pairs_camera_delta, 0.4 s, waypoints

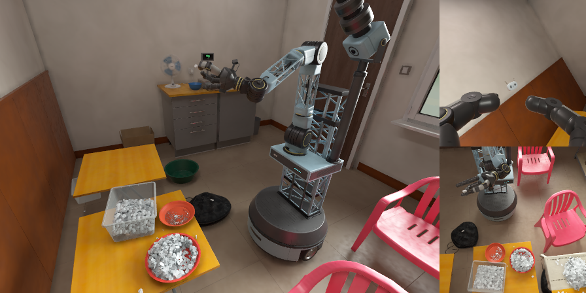R -89 -355 978, -92 -38 13, 9 12 99, 36, tips 0 -30 158, 30 125 157, 0 28 160, -30 125 157. Camera 923, 3 -89 -45

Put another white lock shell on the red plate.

position x=-24 y=-22 z=+5 grip=-14 thumb thumb_x=+0 thumb_y=+6 thumb_z=+0 index index_x=+0 index_y=+0 index_z=+0 middle middle_x=+0 middle_y=-8 middle_z=+0 ring ring_x=+0 ring_y=+0 ring_z=+0
